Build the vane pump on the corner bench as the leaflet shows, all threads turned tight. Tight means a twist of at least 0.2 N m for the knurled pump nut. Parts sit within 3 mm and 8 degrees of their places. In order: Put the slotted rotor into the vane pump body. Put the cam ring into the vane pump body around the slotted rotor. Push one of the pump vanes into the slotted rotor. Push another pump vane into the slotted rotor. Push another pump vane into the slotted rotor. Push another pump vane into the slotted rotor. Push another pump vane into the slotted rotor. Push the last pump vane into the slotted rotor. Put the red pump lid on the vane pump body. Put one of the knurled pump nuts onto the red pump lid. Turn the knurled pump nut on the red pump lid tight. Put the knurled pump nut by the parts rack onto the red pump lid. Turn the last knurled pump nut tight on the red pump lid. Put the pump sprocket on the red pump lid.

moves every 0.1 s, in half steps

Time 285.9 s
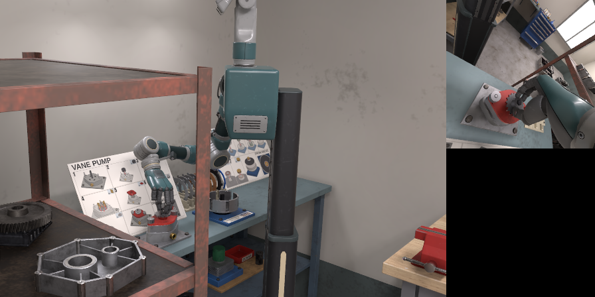C513 R457649647496600491563495422020t515530624i524565625m506565625r490543556l478542551e499616720

Rt500499500i500501500m500501500
Rt500499500i500502500m500501500
Rt500498500i500502500m500502500
R502498498t500498500i500502500m500502500
R502486498t500496500i500504500m500504500
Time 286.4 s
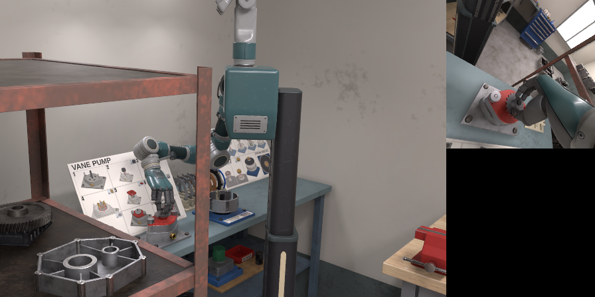C513 R457649647497600491563495422026t515527624i524568625m506567625r490543556l478542551e499616720

R502472498i500502500m500503500
R504454498t500497500r500498504l500499503
R508440500t500497500i499501500m500502500
R518430506t500492500i499507500m500507500r500498507l501498506e482480524
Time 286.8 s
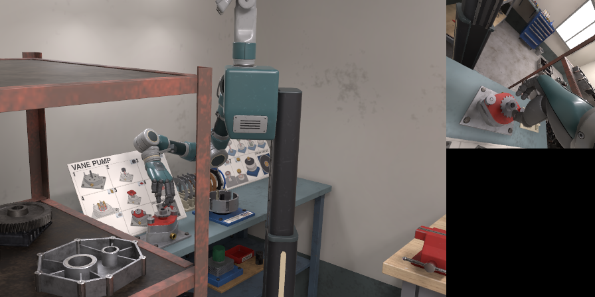C513 R457640647496600491563495422032t515523624i524570625m506571625r490541558l478541553e497615721

R530424514t500487500i499513500m500513500l500499504e482470540
R540422520t500483500i500517500m501517500r500500503l500500503e481458556
R542426520500500498500r500500502l500500502e486460550
R534444514r500500502
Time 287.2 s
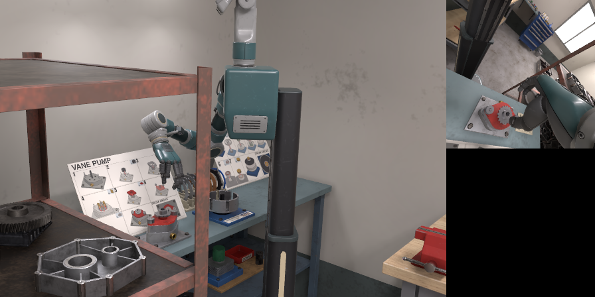C513 R464624651496600491563496422065t515507624i524587625m506587625r490541563l478540557e494607730

R522464506m500502500r500500502
R510484502r500500502l501500501
R504494500
hold
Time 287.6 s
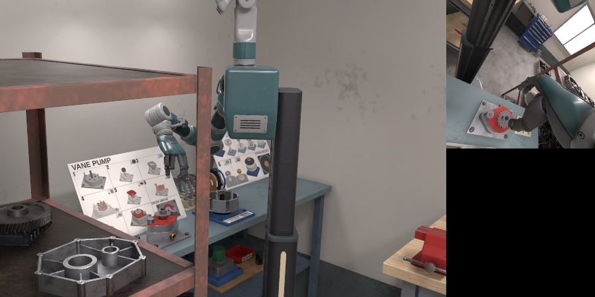C513 R467620653497600491563495422070t515505624i524589625m506589625r490541565l479540559e493606732

Rl500499501
hold
hold
hold
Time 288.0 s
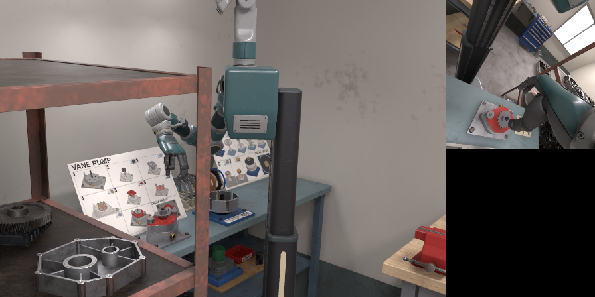C513 R467620653497600491563495422070t515504624i524589625m506589625r490541566l478539560e493606732

hold
R502500496
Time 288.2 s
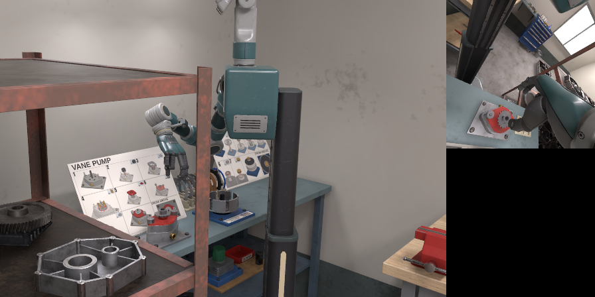C513 R467620653497600491563495422070t515504624i524589625m506589625r490541566l478539560e493606732

hold
hold
R502500498
hold
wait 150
done
